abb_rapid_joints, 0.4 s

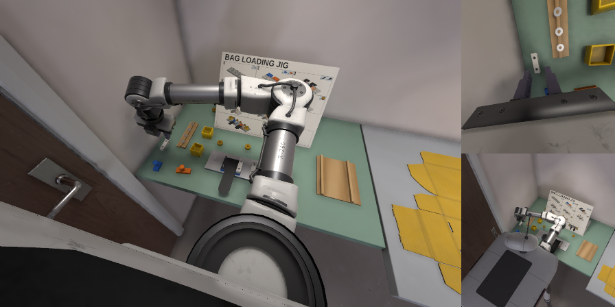R joints 9 98 -88 113 -97 81 -76, 587 383 907, 21 20 -96, 6 -98 -19, 28. Torso joints 593. Base. Camera 241 21 1376, 57 16 -81, 27 -96 0
MoveAbsJ [8.7,97.5,-87.8,113.4,-97.2,81.2,-76.4], vmax, fine, tool0;
g_MoveTo 27.7;
Set_torso [593.3];
Set_base [0.0,0.0,0.0];

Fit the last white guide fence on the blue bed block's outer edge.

MoveAbsJ [6.1,97.2,-88.8,111.3,-99.1,80.1,-75.9], vmax, fine, tool0;
Set_base [0.0,-0.3,0.0];
